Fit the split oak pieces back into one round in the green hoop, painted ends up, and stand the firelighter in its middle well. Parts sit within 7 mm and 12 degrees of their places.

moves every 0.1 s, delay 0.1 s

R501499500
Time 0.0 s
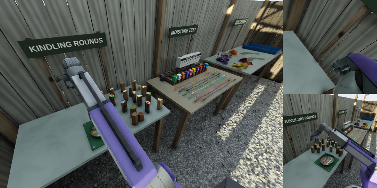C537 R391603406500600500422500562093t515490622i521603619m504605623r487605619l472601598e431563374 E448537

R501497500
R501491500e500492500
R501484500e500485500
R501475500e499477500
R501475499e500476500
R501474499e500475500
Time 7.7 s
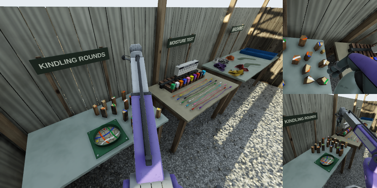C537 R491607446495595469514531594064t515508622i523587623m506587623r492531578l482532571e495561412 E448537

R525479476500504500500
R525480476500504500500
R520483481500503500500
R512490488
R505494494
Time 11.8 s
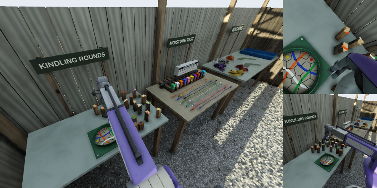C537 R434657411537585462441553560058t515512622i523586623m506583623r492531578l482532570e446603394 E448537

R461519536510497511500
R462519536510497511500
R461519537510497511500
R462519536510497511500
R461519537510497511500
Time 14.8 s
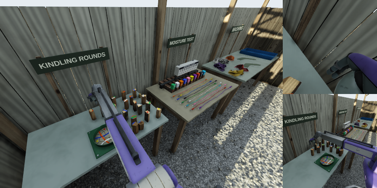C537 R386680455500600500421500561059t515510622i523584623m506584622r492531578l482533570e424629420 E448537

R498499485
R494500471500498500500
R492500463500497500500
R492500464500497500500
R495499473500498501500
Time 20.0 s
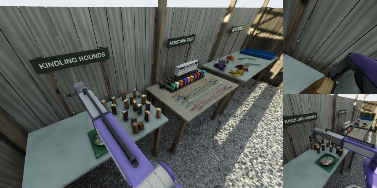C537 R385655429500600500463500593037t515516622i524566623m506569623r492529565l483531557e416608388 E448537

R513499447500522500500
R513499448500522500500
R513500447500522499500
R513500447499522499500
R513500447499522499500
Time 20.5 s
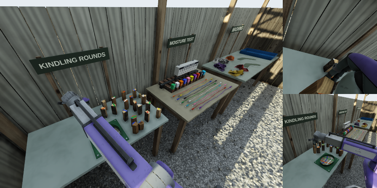C537 R391655405500600500498500600037t515516622i524566623m506569623r492529565l484531557e415608363 E448537

R513499448499522500500
R513500448499521499500
R513500448499522499500
R513500448499522499500
R513500449499521500500
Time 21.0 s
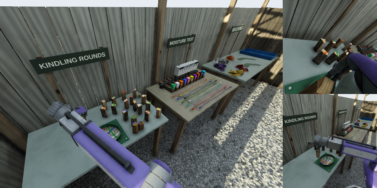C537 R397655381500600500533499594037t515516622i524566623m506569623r492529565l484531557e413608342 E448537

R512500453499519500500
R509500464499515499500
R506500476498510499500t504539486r499500498
R503501488498505499500
R502500495
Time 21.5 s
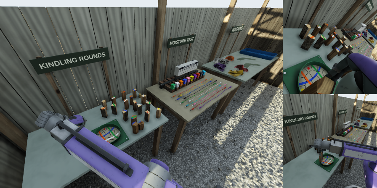C537 R401655364500600500555500583037t515516622i524566623m506569623r492529564l483531557e411608328 E448537

hold
hold
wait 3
R501500501
hold
hold
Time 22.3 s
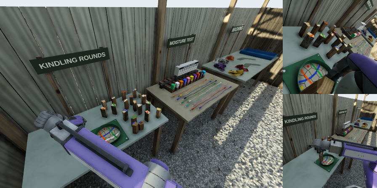C537 R401655363501600499556500583037t515516622i524566623m506569623r492529564l483531556e411608327 E448537

hold
B500500499
B496501490
B489504474
B481508455
B476510442
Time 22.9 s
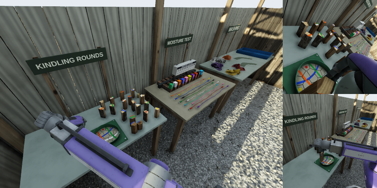C537 R403656364501600499557500582037t515516622i524566623m506569623r492529564l483531556e412608328 E448537

B473511435
B473511435
R501499501 B475510441
B481508453
B488505471
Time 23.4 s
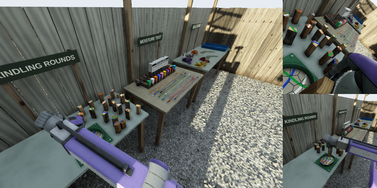C537 R399659366501600499559500581037t515516622i524566623m506569623r492529564l483531556e407612330 E448537

hold
hold
hold
hold
hold
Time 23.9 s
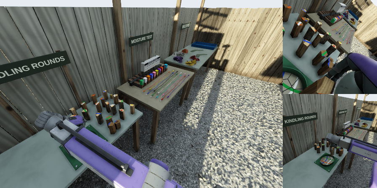C538 R394661360501600499558500581037t515516622i524566623m506569623r492529564l483531556e403614324 E448537

R503502498500501501500
R504506497499501503500
R505515497
R504522498
R502529499500500501500
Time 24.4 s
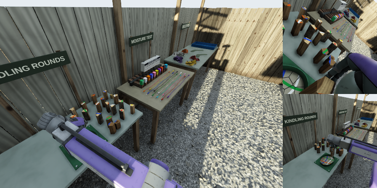C538 R395665359498600498559502581037t515516622i524566623m506569623r492529564l483531556e404616323 E448537

R501532499
R501533500
R501534500
R501534500
R501533500t505539486i497480494l500500501
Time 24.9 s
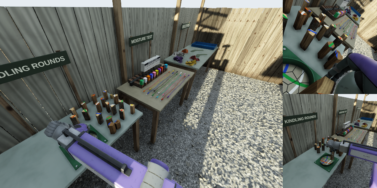C538 R395681359498600499559502581037t515516622i524566623m506569623r492529564l483531556e405628323 E448537

R501530500
R501527500
R502522500
R502517500
R501510501
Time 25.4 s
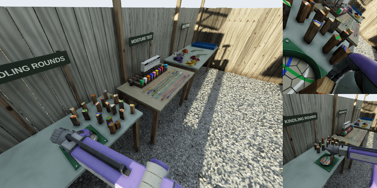C538 R395694359498600499559502581037t517516622i523567623m506568623r492529564l483531557e405640323 E448537

R501505501
hold
hold
R501499500t502539486
hold
hold
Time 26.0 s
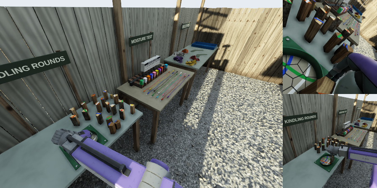C538 R395697359498600499559503581037t516516622i522567623m506568623r492529564l483531557e405642323 E448537

Rt501521496i500489498m500490497r500500499
R501498500t501500500i500501500m500499500r500499500l501500500
Rt500499500m500501500r499500500l500500499
Rr500500499l499500500
Rt500500499i499500500r500501500l500500501
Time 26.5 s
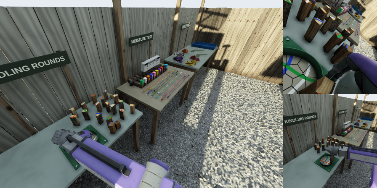C538 R395696359498600499559503581041t517513623i523568623m506570623r492528565l483531556e405642323 E448537

Ri500501500m500501500l500500501
Rt500496499i500505499m500505499l501500501
Rt499496500i500511500m500510500r500501506l501500505
Rt499496500i501512500m500510500r500501507l501499507
Rt499500500r500501505l500501507
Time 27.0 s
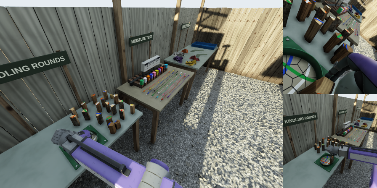C538 R395696359498600499559502581050t516510622i522574623m506575623r492529566l483531558e405642323 E448537

Rt499503500r500501503l500501504
R501495500t499504500r499501503l500501503
R501488500r499501503
R501479500r500501503l500501502
R502471502r500501502l500501502
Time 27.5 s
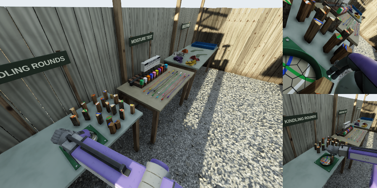C538 R395695359498600499559503581055t515512622i523582623m506582623r491531574l482531565e405641323 E448537

R505472507500497500500r500500502l500501502
R509482515500491500500r500500502l500501504
R514493524500486500500
R519498531501482500500
R521500534501480500500
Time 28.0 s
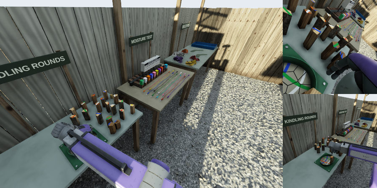C538 R398685363498600498551503586054t515513622i523582623m506582623r491532578l482532569e409633326 E448537

R523501536501478500500l500500501
R523501536501478500500
R524501535501478500500
R524501533501478500500
R525501533501478500500
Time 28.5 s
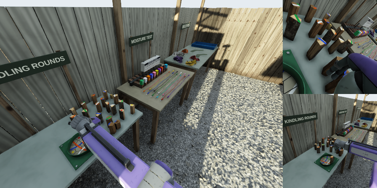C538 R408686379499600498519502598054t515513622i523582623m506582623r491532578l482532570e425634336 E448537

R525500532501479500500
R526500531501479500500
R527501529501479500500
R528501527501479500500
R529501525501479500500
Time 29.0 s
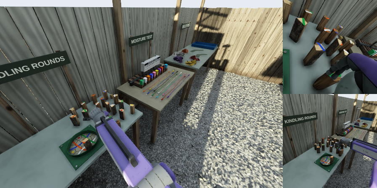C538 R419686394500600498484501599054t515513622i523582623m506582623r491532578l482532570e443634348 E448537

R530500524501479500500
R532500523501478500500
R533500521501478500500
R531502517501480500500
R527505513501483500500
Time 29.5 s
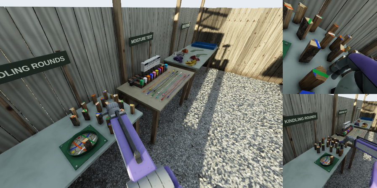C538 R433687405500600500452500588054t515513622i523582623m506582623r491532578l482532570e461635360 E448537

R520510509500488500500
R511517505
R504520501500498500500
R501518500
R500510499
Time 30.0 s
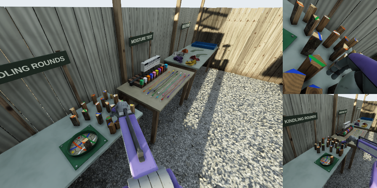C538 R441693409500600500437500578054t515513622i523582623m506582623r491532578l482532570e470640366 E448537

R500505500
hold
hold
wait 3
R500503499
R500507499500499500500t500501500i500499500m500498500
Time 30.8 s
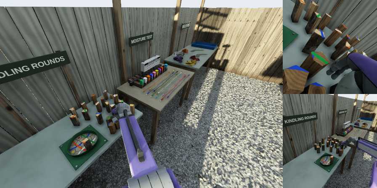C538 R441696409500600500437500578054t515513622i523582623m506582623r491532578l482532570e470642366 E448537

R500515499t500502500i500501500m500499500
R500520500t501509499i500496500m500495499r500499498l501500499
R500522500t500501500i501500500m500498500r500500499l500500501
R500519499t500502500i500497500m500497500l500500501
R500513499t499503501i500495500m500495501
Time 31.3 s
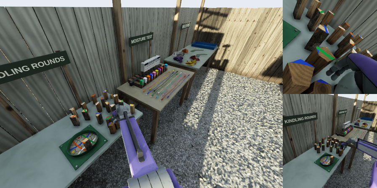C538 R441703409500600500437500577046t516518621i524580623m506578623r492531578l482532570e469648366 E448537

R501507499t500508500i500491500m500492500
R501503500t500509500i500489500m500490500
Rt500504500i500493500m500494500
R500500500t500497500i500494500m500500499
Rt501510497i499494499m500493497r500499499l501500500
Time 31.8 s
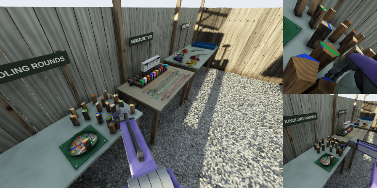C538 R441706409500600500437500577035t515521623i524570623m506572624r492532578l482532570e470651366 E448537

Rt502526492i498488497m499486495r500499496l501499497
Rt504538484i498483495m499481493l502499496
Rt504538484i498482495m499481493r500499496l502499496
Ri498481495m499480493r500499496l502500496
Rr500499496l501499496
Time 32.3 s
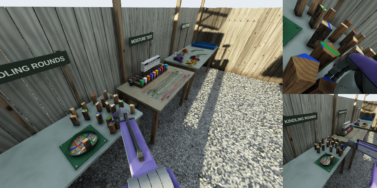C538 R441707408500600500437500577031t515523622i524568623m506570623r492531575l483531566e469651366 E448537

Rm499480492r500499496l501499496
Rr500499496l501499496
Rr500499496
Rr500499496l500500498
R500497500r500499496
R500493500
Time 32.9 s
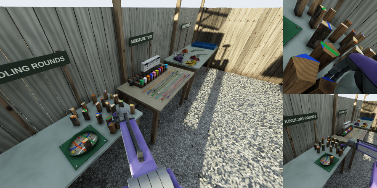C538 R441707408500600500437500577031t516523622i524568623m506570623r492529568l484530559e469651366 E448537

R500483500r500500496l500501499
R501470500
R501456500
R501448500
R500443499
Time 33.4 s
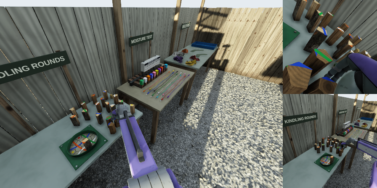C538 R441697409500600500437500577031t516523622i524568623m506570623r492528565l483530557e470643366 E448537

R499443499
R493448495
R484459489500501500500
R471473481
R461487475500502500500
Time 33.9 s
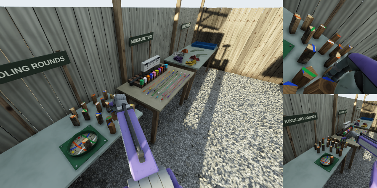C538 R439673407500600500437500578031t516523622i524568623m506570623r492528565l483530557e467623364 E448537

R453496471500502500500
R450500468500503500500t502536484r500501498l501501500
R449501467
R450501467500502501500
R451500468499502501500
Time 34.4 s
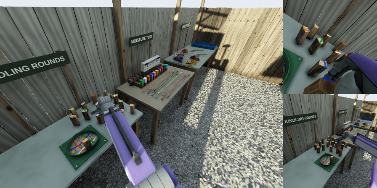C538 R418670394501600501440500580031t515523622i524568623m506570623r492529564l483531557e450621353 E448537

R451500468499502501500
R450500468500502501500
R450500468500502500500
R451500469500502500500
R454500470500502500500
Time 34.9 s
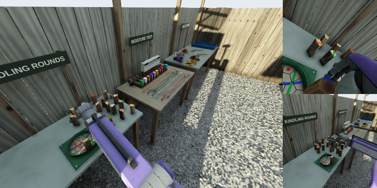C538 R394670380500600500443500582031t514523622i524568623m506570623r493529564l483531556e431622341 E448537

R461499474500502501500
R473499482
R486499490
R495499496
hold
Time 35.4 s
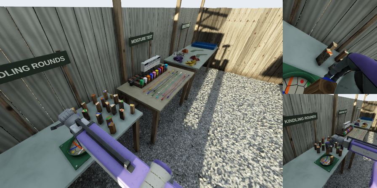C538 R377670369500600501445500584031t514523622i524568623m506570623r493529564l483531556e416622333 E448537

hold
hold
R501502500500498500500
R500507501500496500500
R500515501500496499500t505536485
R500522501
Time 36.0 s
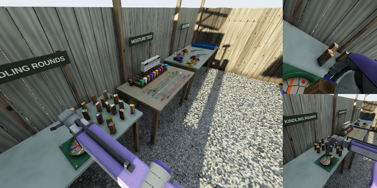C538 R377672369500600500443500582031t514523622i524568623m506570623r493529564l483531556e416623333 E448537

R501528500
R501531500
R501533500
R501534500
R501533500
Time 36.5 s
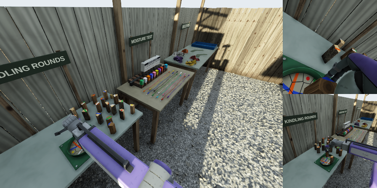C538 R377685369501600500442500581031t515523622i524568623m506570623r493529564l483531556e416633334 E448537

R501533499500499500500
R501530500
R501527500
R501521500
R501516500
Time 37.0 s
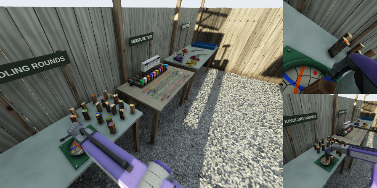C538 R377700369501600500441500581031t515523622i524568623m506570623r493529564l483531556e415646334 E448537

R501510500
R501506500
hold
hold
Rt501520494i499490498m500490497
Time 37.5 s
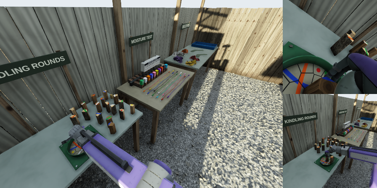C538 R377705369501600501441500581031t515523622i524568623m506570623r493529564l483531556e415650334 E448537

R501499500t500499500i500499500m501500500r500501500l500500499
Ri500501500m500501500r500501500l500501500
Rr500499500l500500501
Rt500501500i500501500m499501500r500499500l500500501
Rt500500499i500501500
Rt500496500i500505500m500505500
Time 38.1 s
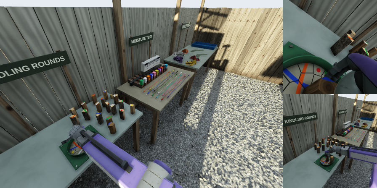C538 R377705369501600500441500581036t515520622i524570623m506572623r493529564l483531557e415650334 E448537

Rt500494500i500508500m500507500r499501505l500499505
Ri500508500m500507500r499501506l500500509
Rt500498500m500503500l500499508
Rr500500506l500501507
R501495500t500501500r500500505
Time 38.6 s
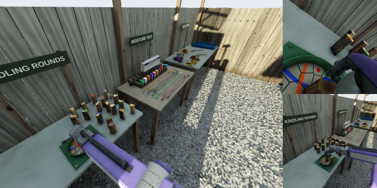C538 R377705369501600500441500581050t515515622i524579623m506580623r492530571l482530564e415650334 E448537

R501489500r500501504l500502504
R501478500r499501503
R501465500l500501502
R499458502t500497500i500503500m501503500
R497459504500499500500r500501501
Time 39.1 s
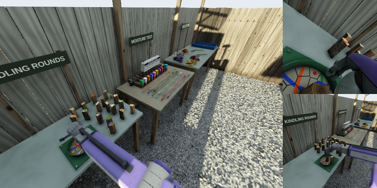C538 R377696369501600500441500581049t515515622i524579623m506580623r491531577l482532569e416644334 E448537

R490469510500497500500t500498500l500500501
R481482518500494501500
R472492526500492501500
R468498530499491501500l501500501
R472499526499492501500
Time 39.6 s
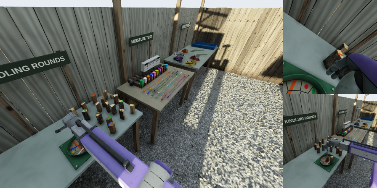C538 R369685377501600500435500576054t515513622i524582623m507582623r491532578l482532570e410634341 E448537

R480499519500494501500
R490499511
hold
R500499501
hold
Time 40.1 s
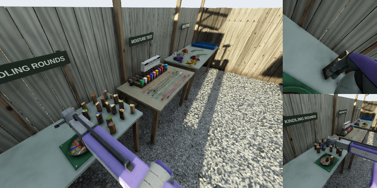C538 R361685383500600500430500571054t515513622i524582623m507582623r491532579l482532570e403634350 E448537

hold
B501498500
B504490500
B509480500
B513468500
B517459500
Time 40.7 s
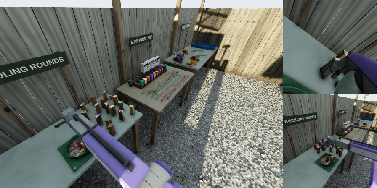C537 R365683390500600500429500570054t515513622i524582623m507582623r491532579l482532570e407632356 E448537

B521450500
B524444500
B526440500
B527436501
B527436501
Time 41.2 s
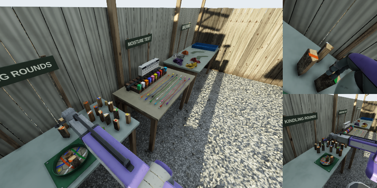C537 R368677387500600500429500570054t515513622i524582623m507582623r491532579l482532570e410626351 E448537

B526437500
B525441500
B523446500
B520452500
B516461500
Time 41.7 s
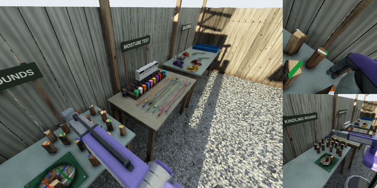C538 R363684386500600500429500571054t515513622i524582623m507582623r491532579l482532570e404633351 E448537

R501498498500499500500 B512471501
B508482500
hold
hold
hold
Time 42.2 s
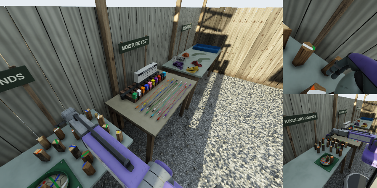C537 R363678383500600500427500568054t515513622i524582623m507582623r491532579l482532570e406626351 E448537

hold
hold
hold
hold
R502503502
R503509504500501500500t500502500m500497500
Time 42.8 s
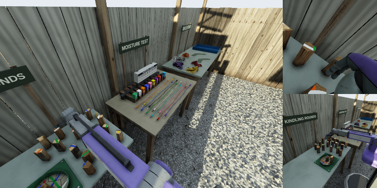C536 R363678384500600500427500568054t515513622i524582623m507582623r491532579l482532570e406626352 E448537

R503517504t500503500i500497500
R502523502
R502525500
R501521500t500506499m500495499r500499498l500500499
R501515500t500499500i500501500m500497500r500500499l500500501
